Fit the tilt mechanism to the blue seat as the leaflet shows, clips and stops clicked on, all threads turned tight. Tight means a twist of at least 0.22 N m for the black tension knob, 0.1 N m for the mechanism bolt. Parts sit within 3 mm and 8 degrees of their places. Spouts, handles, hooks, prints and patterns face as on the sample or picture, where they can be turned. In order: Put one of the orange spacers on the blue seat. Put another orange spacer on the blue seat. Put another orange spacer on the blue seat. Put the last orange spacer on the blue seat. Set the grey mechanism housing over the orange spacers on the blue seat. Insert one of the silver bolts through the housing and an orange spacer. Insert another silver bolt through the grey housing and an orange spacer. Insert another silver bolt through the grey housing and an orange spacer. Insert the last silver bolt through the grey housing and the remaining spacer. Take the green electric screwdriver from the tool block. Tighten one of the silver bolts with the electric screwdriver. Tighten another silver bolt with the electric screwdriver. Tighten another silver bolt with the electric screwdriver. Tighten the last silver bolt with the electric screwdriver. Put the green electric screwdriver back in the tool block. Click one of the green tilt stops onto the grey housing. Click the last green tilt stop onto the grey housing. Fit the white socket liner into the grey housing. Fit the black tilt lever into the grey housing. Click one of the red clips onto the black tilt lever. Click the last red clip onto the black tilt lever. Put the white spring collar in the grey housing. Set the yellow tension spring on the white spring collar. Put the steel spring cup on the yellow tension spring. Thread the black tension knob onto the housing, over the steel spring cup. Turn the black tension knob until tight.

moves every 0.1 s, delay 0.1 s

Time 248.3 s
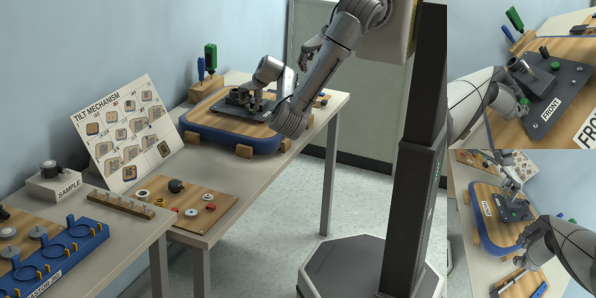C528 R585732850500600500402500480026t515529634i526571635m506572635r489543571e694678878 L523752799500600500566500425007t516466634i518434635m507452568r489454560e548711692

hold
Lt503487496i501512496
Lt501496499i500504499
Lt500501500i500499500
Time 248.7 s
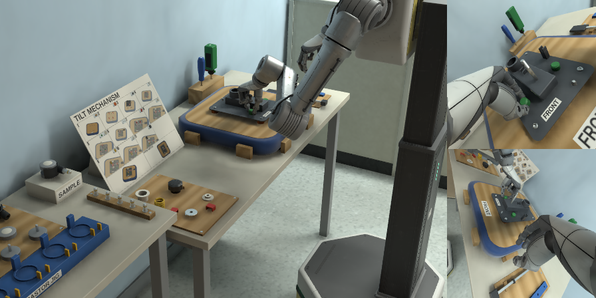C528 R585732850500600500402500480026t515529634i526571635m506572635r489543571e694678878 L523752799500600500566500425007t516466634i517434635m507452568r489454560e548711692

hold
Li500499500
Lt500501500
Lt499503500i500497500
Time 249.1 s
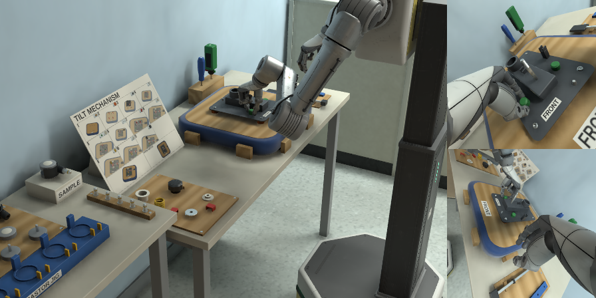C528 R585732850500600500402500480026t515529634i526571635m506572635r489543571e694678878 L523752799500600500566499425010t515468634i517432636m507452568r489454560e548711692

Lt499504500
Lt500502500i500497500m500500502r500501502
Lm500501506r500501505
L501498499i499499500m500500506r500501506
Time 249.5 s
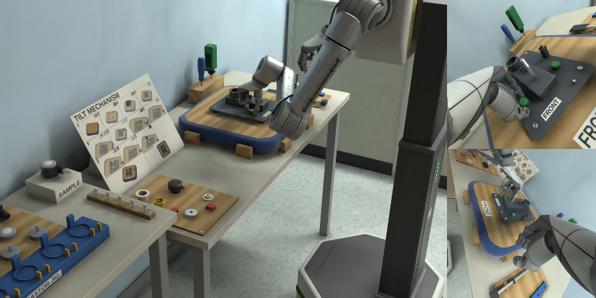C528 R585732850500600500402500480026t515529634i526571635m506572635r489543571e694678878 L523752799500600500566499425015t515471634i517429636m507452569r489454561e548711692

L501494499m499500507r500501506
L500489499m499499504r500501505
L500487498m500500502r500501504
L502488497m500500502
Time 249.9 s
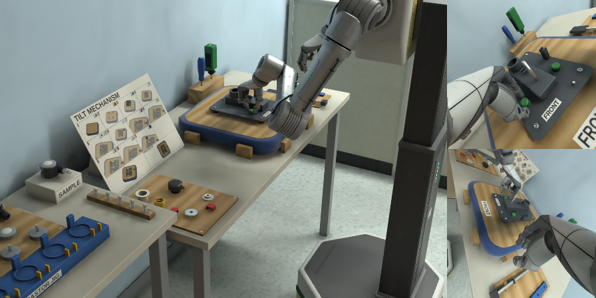C528 R585732850500600500402500480026t515529634i526571635m506572635r489543571e694678878 L523750799500600500566499425015t515471634i516428636m507452577r489456568e547711692

L502493497
L501497498m500500502r500500501
Lm500500502
hold
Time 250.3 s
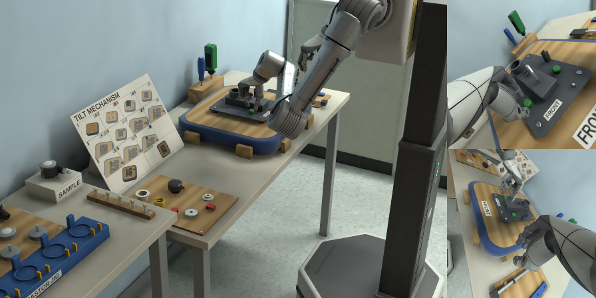C528 R585732850500600500402500480026t515529634i526571635m506572635r489543571e694678878 L523747798500600500566499425015t515471634i516428636m507453580r489456571e547711692

Lt500498500i500502500
Lt501495500i500506500
hold
Lt501496500i501506500
Lt501496500i501506500
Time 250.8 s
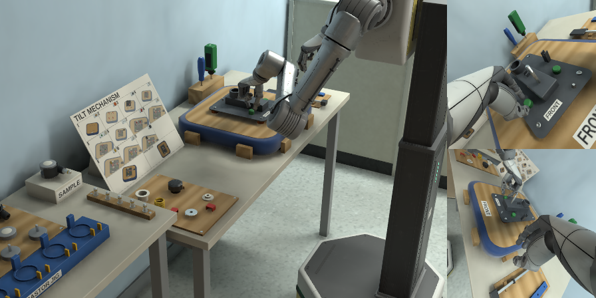C528 R585732850500600500402500480026t515529634i526571635m506572635r489543571e694678878 L523747798500600500566499425008t516467634i517433636m507453580r489456571e547711692

Lt501496500i501506500
Lt500496500i500506500
Lt500496500i500506500
Lt501496500i501506499
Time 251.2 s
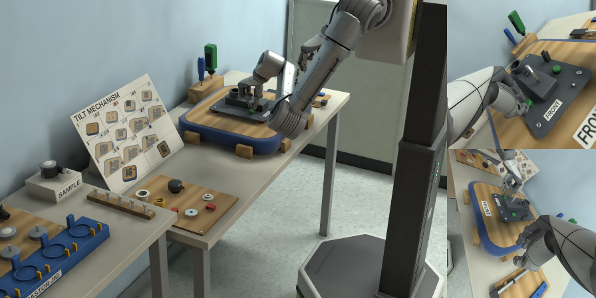C528 R585732850500600500402500480026t515529634i526571635m506572635r489543571e694678878 L523747798500600500566499425000t517461634i517441636m507452580r489456571e547711692

Lt501496500
Lt500496500
L500501499t501496500
L500504499t500498500i499500500
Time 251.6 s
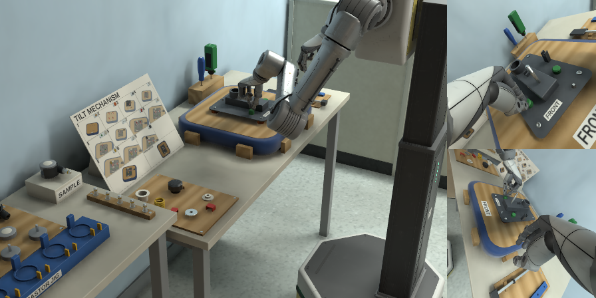C528 R585732850500600500402500480026t515529634i526571635m506572635r489543571e694678878 L523747798500600500566499425000t517458635i518444635m507452580r489456571e547711692

L500506499t500496499i500505499m500501499r500500499
L500506499t501496498m500500497r500500497
L501509498t501495498m500500496r500500497
L500512497t501493498i501506498r500500497e500500498
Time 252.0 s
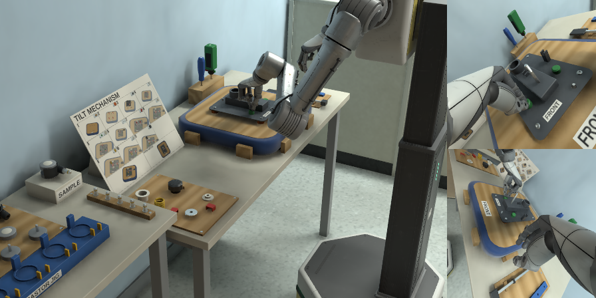C528 R585732850500600500402500480026t515529634i526571635m506572635r489543571e694678878 L523748799500600500566500425000t517458635i518446635m507453578r489456569e547711692

L501515497t501491498i501507498m500500497r500500497
L501518497t501491498i501506498m500500497r500500497
Lt501493499i500501500m500500497r500499498
L502518496t501494499i500499501m500500501r500500501
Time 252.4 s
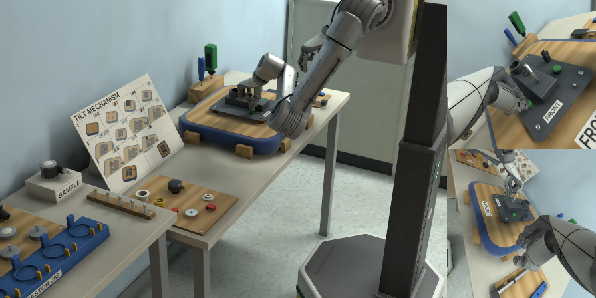C528 R585732850500600500402500480026t515529634i526571635m506572635r489543571e694678878 L523749799499600502566502425000t517459635i519448635m507453573r489456565e547711692

Lt501495499i500498501m500500503r500500503
L502517496498500499500i500497501m500500505r500501504
L502512496t502487496i501505498m500500501r500500501
L502506496t502488497m500500497r500499497
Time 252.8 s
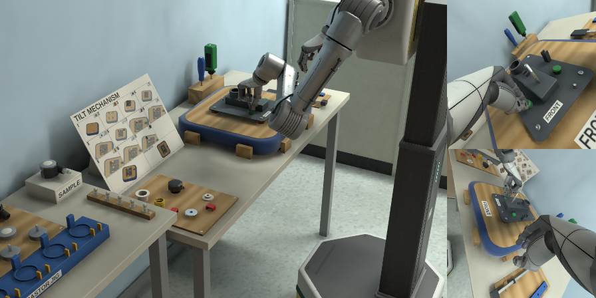C528 R585732850499600500402500480026t515529634i526571635m506572635r489543571e694678878 L523749799499600502566502425000t517459635i518447635m507453577r489456569e547711692

L501500497r500500497
L501495498t501489497m500500497r500500497
L501494498t501490497i501506498m500500497r500499498
Lt501492497m500500498
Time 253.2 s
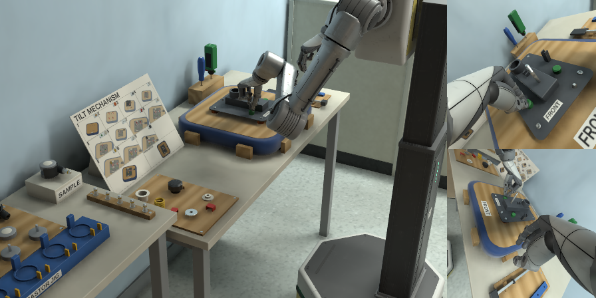C528 R585732850500600500402500480026t515529634i526571635m506572635r489543571e694678878 L523748799500600500566500425000t517456635i518444636m507453573r489456565e546711692

Li501507498
Lt501492498m500500501
Lt501491497i501508497
Lt501492498i501506498
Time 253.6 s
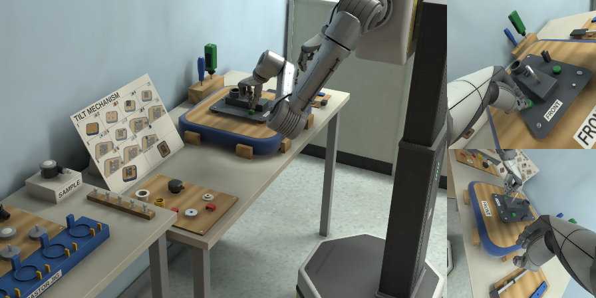C528 R585732850500600500402500480026t515529634i526571635m506572635r489543571e694678878 L523747798500600500566500425000t517456635i518445636m507453572r489455564e546711692

L501499499t501493498m500500501r500501501
Lt501494498i501505498m500500501
Lt501495499i501505499m500500502r500501502
Lt501495498m500500502r500500502
Lm500500501
Lt501496498i500504499m500500501
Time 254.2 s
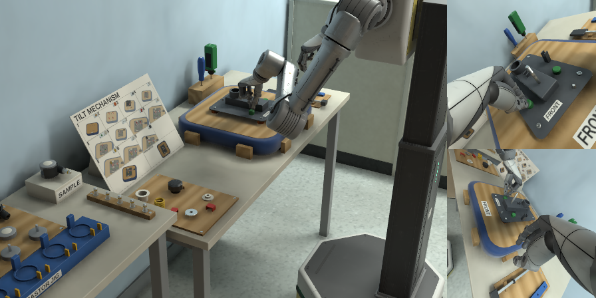C528 R585732850500600500402500480026t515529634i526571635m506572635r489543571e694678878 L523747798500600500566500425000t517456635i518444636m507453575r489456566e546711692

Lt501495498i500505498
Lm500500499
Lr500500499
Li501504499
L499499499
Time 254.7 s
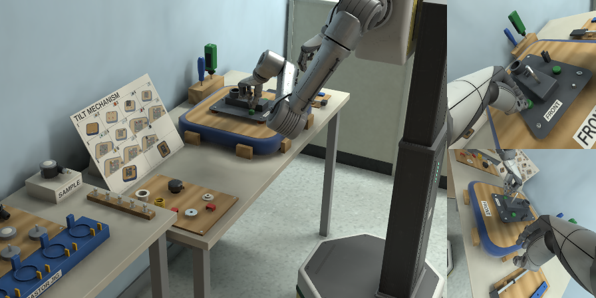C528 R585732850500600500402500480026t515529634i526571635m506572635r489543571e694678878 L523747798500600500566500425000t517456634i518444636m507453574r489456566e546711692

L499500500
L499503500
L500505499
L501506498
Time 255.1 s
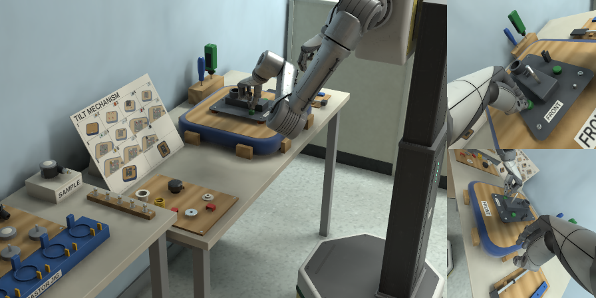C528 R585732850500600500402500480026t515529634i526571635m506572635r489543571e694678878 L523748799500600500566500425000t517456634i518444636m507453574r489456566e546711693

L501507498t501496498
L501508499t501493498i501509497m500500499
L501511498t502492497i502510496m500500498r500499498
L501515498m500500497r500499497
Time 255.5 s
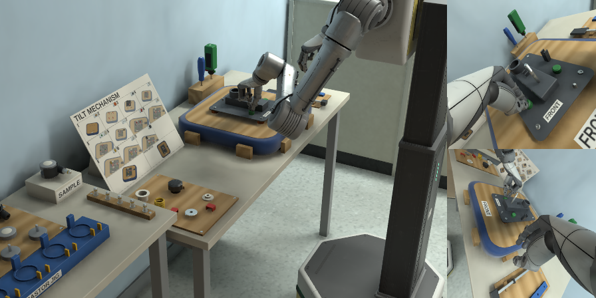C528 R585732850500600500402500480026t515529634i526571635m506572635r489543571e694678878 L523749799500600500566501425000t517457634i518444636m507453574r489456566e547711692

L501518498t502490497
L501519498t502490498m500499498
Li501510497r500500499
hold
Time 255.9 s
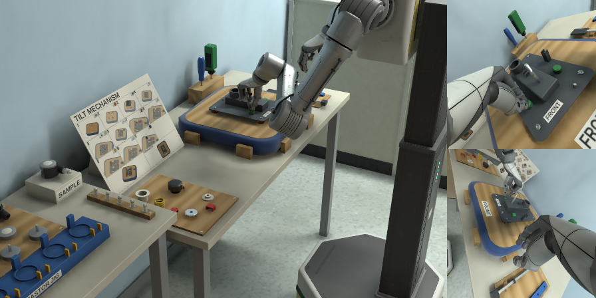C528 R585732849499600500402499480026t515529634i526571635m506572635r489543571e694678878 L522749799499600501566501425000t517457635i519444636m507452570r489455563e547711693

L501518498
L500512498
L500506498t501489497i501511496
L501500498t501490497m500500499e498499498
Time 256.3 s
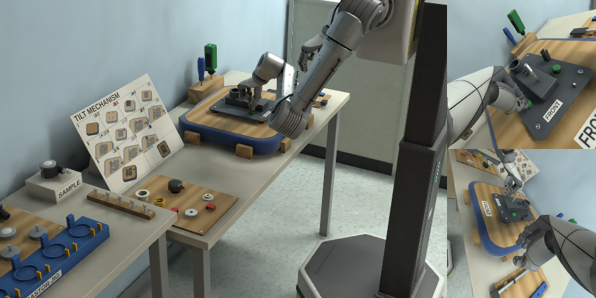C528 R585732850500600500402500480026t515529634i526571635m506572635r489543571e694678878 L523749799500600500566500425000t517457635i518445636m507452570r489455562e547711693

L501494498t501489497
L501494498t501489497
Lt501492498i501504499m500501502r500500501
Lt501493498m500501504r500501503
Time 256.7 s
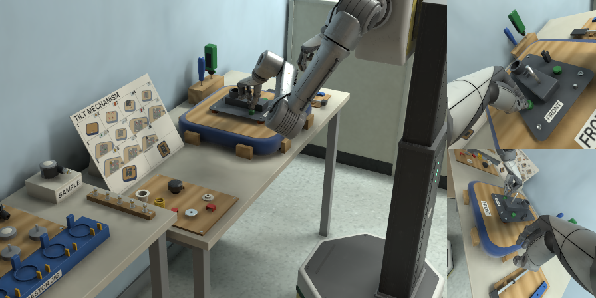C528 R585732850500600500402500480026t515529634i526571635m506572635r489543571e694678878 L523747799500600500566500425000t517457635i518445636m507452570r489455562e546711692

Lt501493498m500501505r500501504
L500499499m500500504
Lr500500502
hold
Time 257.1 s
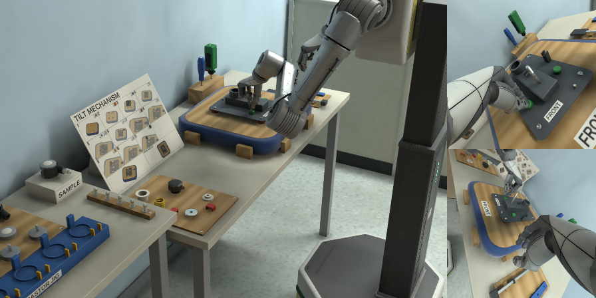C528 R585732850500600500402500480026t515529634i526571635m506572635r489543571e694678878 L523747799500600500566500425000t517456635i518444636m507453575r489456566e546710692

Lt501495499i500503499m500500501r500500501
Lm500500502r500501502
Lt501496499
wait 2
L501496499t501497498i501503499m500500501
L500492498t500504500i500496501r500500501
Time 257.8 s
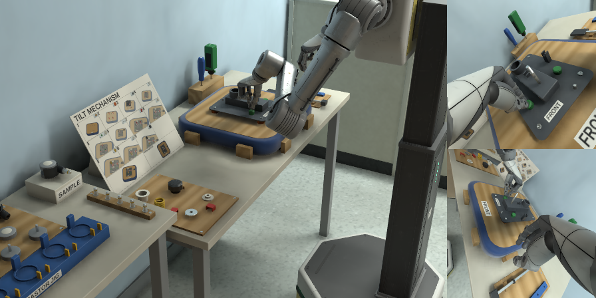C528 R585732850500600500402500480026t515529634i526571635m506572635r489543571e694678878 L523747799500600500566500425000t517456635i518443636m507453577r489457569e546710692

L496490494t497517500i498482501m500500502r500500502
L491491487t496525499i498473500m500500502r500500502
L483494477500498500500t497522499i499478499r500500502
L476498467500497500500t498512499r500500501
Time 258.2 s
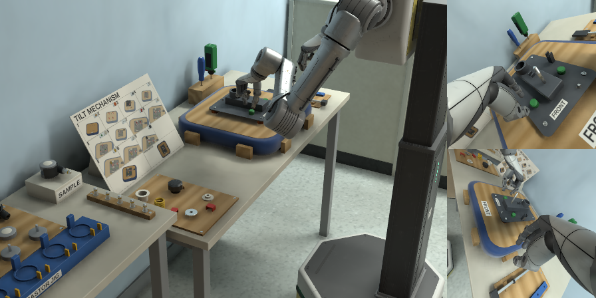C528 R585732850500600500402500480026t515529634i526571635m506572635r489543571e694678878 L520743795500600500567500425022t514475635i516422637m507453580r489457571e544709690

L471501460500495500500
L468503457500493500500t500501500i500500499e497488465
L467504456500491500500e498488466
L467504456500491500500e501489468
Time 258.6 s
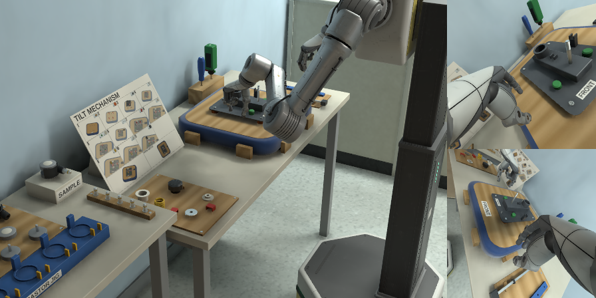C528 R585732850500600500402500480026t515529634i526571635m506572635r489543571e694678878 L507744779500600500573500431033t513483634i517416635m507453580r489457571e543705677

L467505457500491500500e503489470
L467505456500490501500e503488472
L467504456500490501500
L468504456500490500500
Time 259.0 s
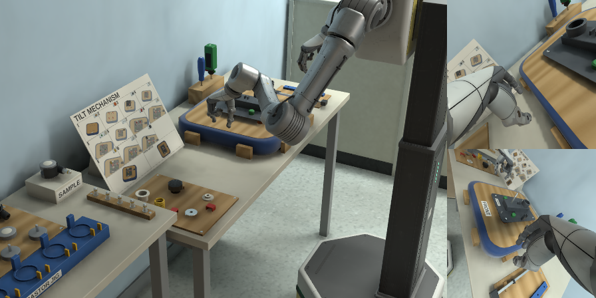C528 R585732850500600500402500480026t515529634i526571635m506572635r489543571e694678878 L493747760500600500582500442032t513483634i516416635m507453580r489457571e544700663

L467504457500490500500
L468504457499491501500
L468504456499491501500
L468504457500490501500
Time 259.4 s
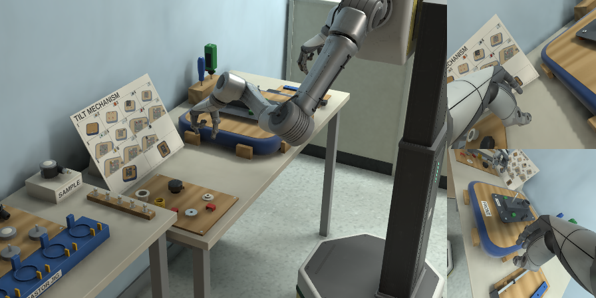C528 R585732850500600500402500480026t515529634i526571635m506572635r489543571e694678878 L479748741500600500589500454032t513483634i516416635m507453580r489457571e546696654

L467504457500490500500e498488487
L468504457500490500500e497488488
L467503457500490501500
L468504457500491501500
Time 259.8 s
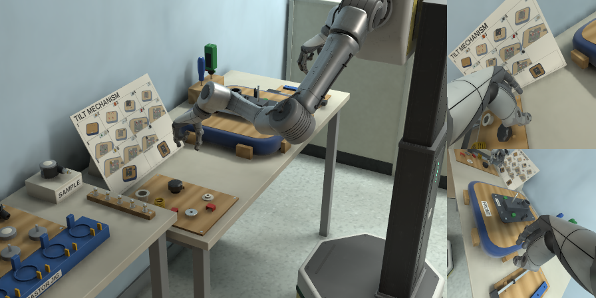C528 R585732850500600500402500480026t515529634i526571635m506572635r489543571e694678878 L465751723501600501595499468032t513483634i516416635m507453580r489457571e546690647

L467503457499491501500
L468504457499490500500
L468503457500490501500
L468503457500491501500
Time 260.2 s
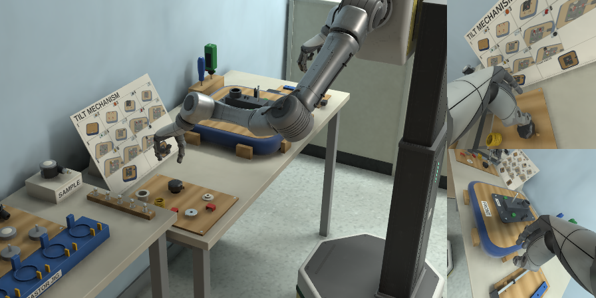C528 R585732850500600500402500480026t515529634i526571635m506572635r489543571e694678878 L449753702501600501599499483032t513483634i516416635m507453580r489457571e544687645

L468504458499492501500e489491502
L469505459499493501500
L473505464500495501500
L480507472
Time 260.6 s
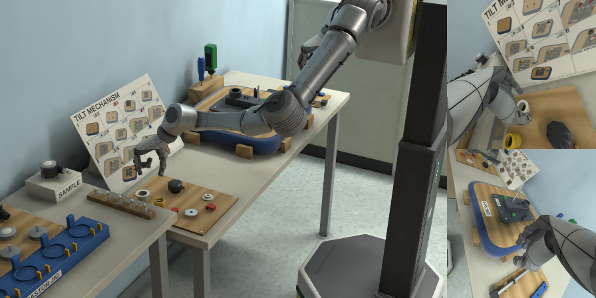C528 R585732849500600500402500480026t515529634i526571635m506572635r489543571e694678878 L437755686500600500600500492032t513483634i516416635m507453580r489457571e540684646

L488508483499499501500
L495510492
L499510498
L501509500500500500500
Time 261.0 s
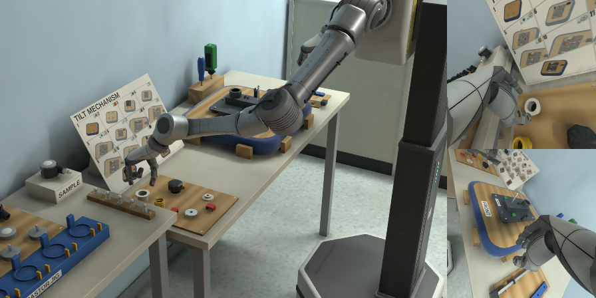C528 R585732849500600500402500480026t515529634i526571635m506572635r489543571e694678878 L432759680500600500600500494032t513483634i516416635m507453580r489457571e537683648

L502506500
hold
hold
hold
hold
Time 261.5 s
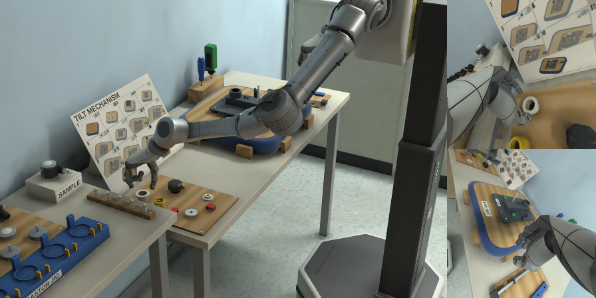C528 R585732849500600500402500480026t515529634i526571635m506572635r489543571e694678878 L432762680500600500600500494032t513483634i516416635m507453580r489457571e537685650

hold
L501499501
hold
L501498501
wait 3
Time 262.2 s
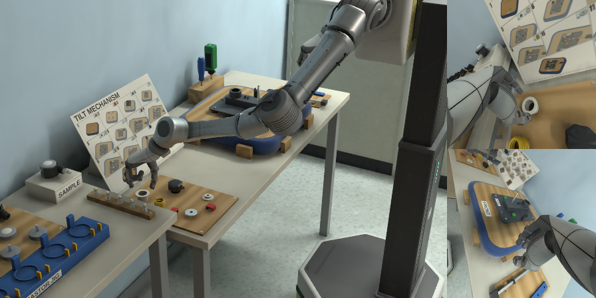C528 R585732849500600500402500480026t515529634i526571635m506572635r489543571e694678878 L432761680500600500600500494032t513483634i516416635m507453580r489457571e537685650

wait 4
L501503500
L501508501
L501513501
L501514501
L501512501
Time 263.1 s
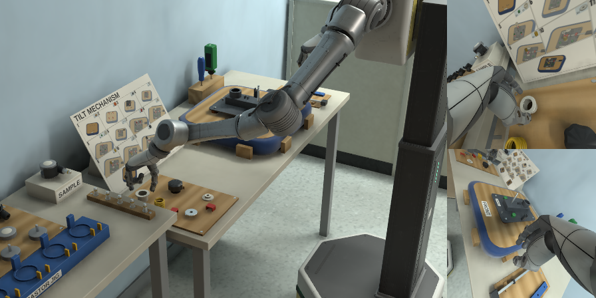C528 R585732849500600500402500480026t515529634i526571635m506572635r489543571e694678878 L432765680500600500600500494032t513483634i516416635m507453580r489457571e537686652

L501507501
hold
L502500500
hold
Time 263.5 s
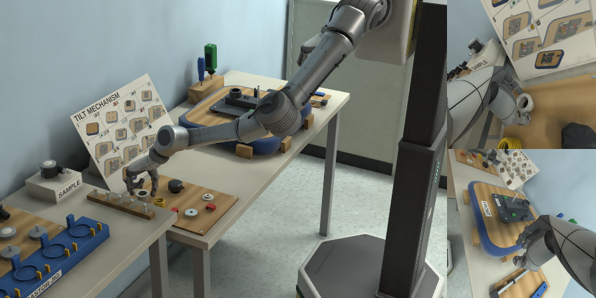C528 R585732849500600500402500480026t515529634i526571635m506572635r489543571e694678878 L432769681500600500600500494032t513483634i516416635m507453580r489457571e537688654

hold
R500502504500499500500t500499500i500501500m500501500 Lt501498500i500501500
R500505507500498500500 L500498500t501495500i500504500
R500508510500494500500i500501500 L500495500
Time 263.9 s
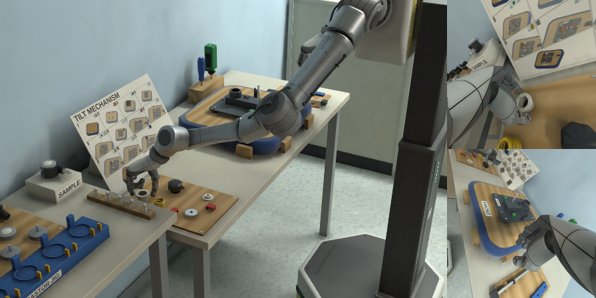C528 R584732850500600500402500480026t515529634i526571635m506572635r489543571e694678878 L432769681500600500600500494032t513483634i516416635m507453580r489457571e537688654

R500510511500490500500 L501492500t501496500i500504500
R499511513500486500500 L503489502t501496500i500504500
R499511514500483500500 L505488506i500504500
R499511515500483500500 L510486516500501500500t501496500i500504500
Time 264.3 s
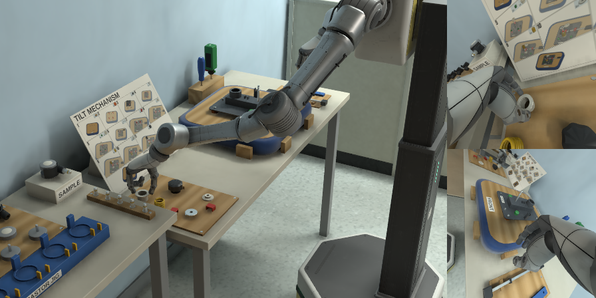C528 R584736855500600500406500466028t515529634i526572635m506573635r489543571e691671883 L432766681500600500600500494024t514477634i517421635m507453580r489457571e537687653

R499512515499483500500 L516486527500502500500t501496500i500504500
R499512515499482500500 L521485538500504500500t501496500i500504500
R499511516500482500500 L525486545500507500500t501496500i500504500e504502498
R499511516500483500500 L527487548500510500500t501496500i500504500
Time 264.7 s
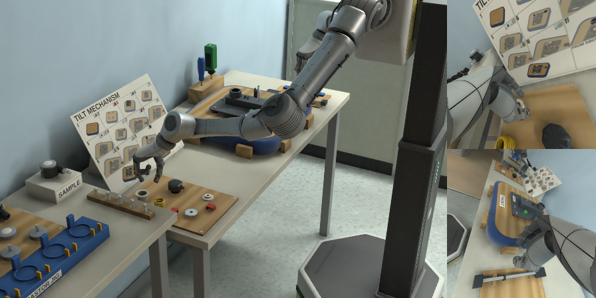C528 R583742861500600500418500443028t515529634i526572635m506573635r489543571e683661891 L438761692500600500600500491017t515472634i517426635m507453580r489457571e540688651

R499511515500483500500 L527487548500511500500t501496500i500504500
R499512514500482500500 L528487549501512499500t501496500i500504500
R498511514500482500500 L528487549501512499500t501496500i500504500
R499510513500485500500 L527487549500513499500t501496500i500504500
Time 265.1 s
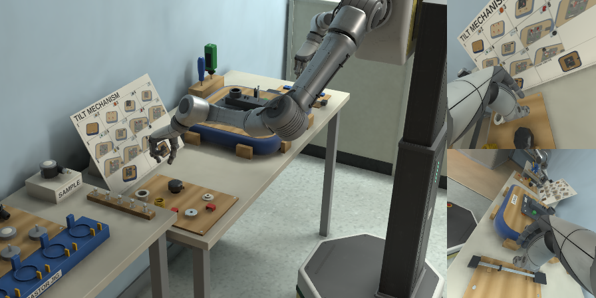C528 R582747868500600500435500424028t515529634i526572635m506573635r489543571e674659895 L449755713499600500597500476010t516468634i517431635m507453580r489457571e541690651

R499509511500488500500 L527488549500513499500t501496500i500505500
R500508510500492500500 L527487548501512500500t500496500i500505500e491502513
R499506507500495500500 L527487548501512500500t500496500i500505500
R500503504 L527487548501512499500t501496500i501505500
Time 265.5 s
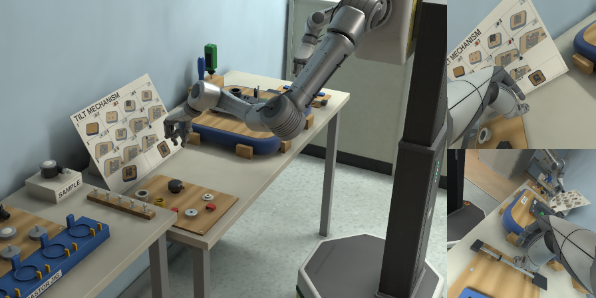C528 R581752873499600499450499413028t515529634i526572635m506573635r489543571e669662895 L460750734500600499591500459002t516462634i517437636m507453580r489457571e539691655

L527488548500512499500t501496500i501505500
L527487548500512500500t501496500i501505500
L527487548501512500500t500496501i500504500
L527487547501512499500t501496500
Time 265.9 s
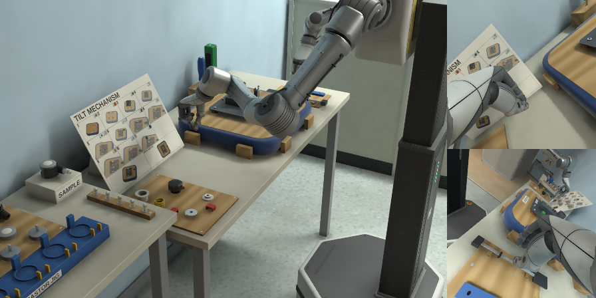C528 R581753874500600499452499412028t515529634i526572635m506573635r489543571e668662895 L471745755500600499582500443000t517458634i518442636m507453580r489457571e536693663

L527487548500512499500t501495498i501507498r500500499e486500529
L527487548500512500500t501496499i501504499m500500498r500500498
L526487547500512500500t501495498i501505498r500500498
L526487547501512499500t501494498i501505498m500500497r500500497
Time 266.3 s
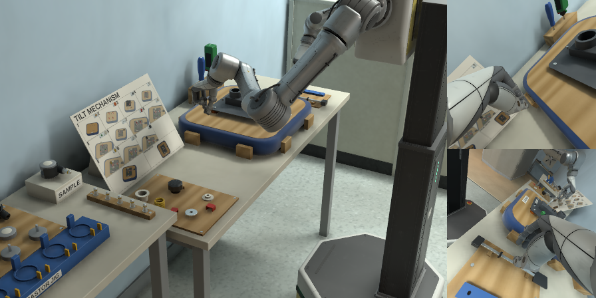C528 R581753874500600499452499412028t515529634i526572635m506573635r489543571e668662895 L482740776500600499571500429000t517457635i518445636m507453579r489457570e531694675

L527486548501512499500m500500497r500499497
L527486548501512500500m500500497
L527487547500512500500r500499498
L527488547500511500500t501496499m500500498
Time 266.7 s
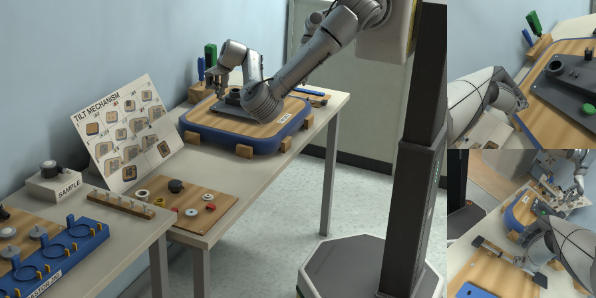C528 R581753874500600499452499412028t515529634i526572635m506573635r489543571e668662895 L494735797500600500557500418000t517456634i518444636m507453575r489456567e527695690

L526487547501509500500i501505499m500500499e494495542
L524490542501506500500e497496540
L521494535501503500500e501498535
L514500524t501496498e504501525
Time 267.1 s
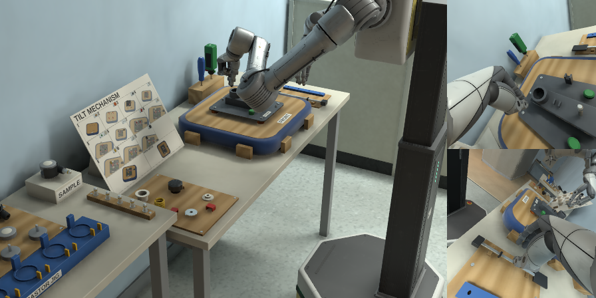C528 R581753875500600499452499412028t515529634i526572635m506573635r489543571e668662895 L504730817500600500546500411000t517456635i519444636m507453574r489455566e524693707

L509505513500501500500
L504508504
L501509499i500504499
L500506498
